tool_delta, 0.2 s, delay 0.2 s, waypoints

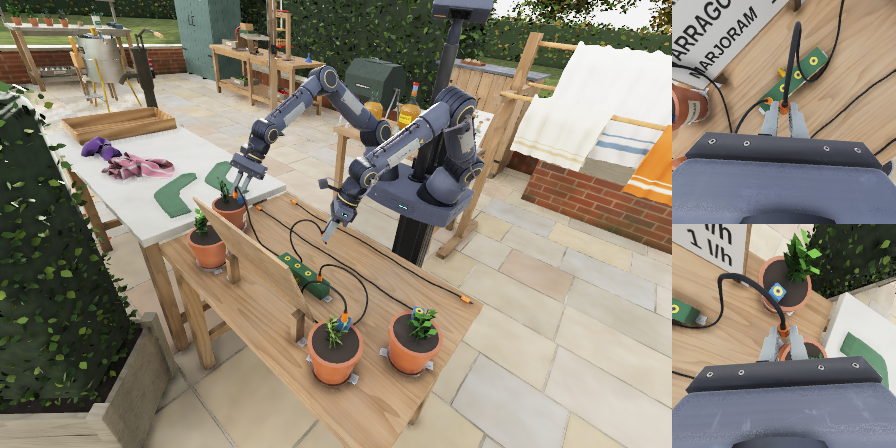R -291 538 930, -38 82 -42, -92 -32 21, 15. L 16 567 759, -41 90 -14, -4 14 99, 14. Base. Camera 759, 5 57 82, 100 -8 0

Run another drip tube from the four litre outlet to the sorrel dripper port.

R560507531500514533493 L552522538500523484486 B500500500
